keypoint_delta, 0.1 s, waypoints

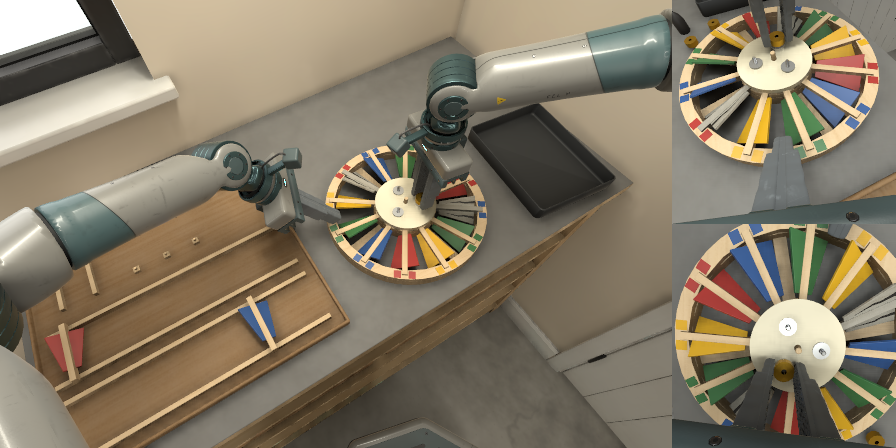R 149 628 430, 0 100 0, -37 0 93, 24. L -27 646 400, 60 79 14, 23 0 -97, 0. Base. Camera 1549, -3 86 51, 100 3 0

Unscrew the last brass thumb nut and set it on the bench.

R500501500499501528501501472 L501504499500500501499500501 B500500500
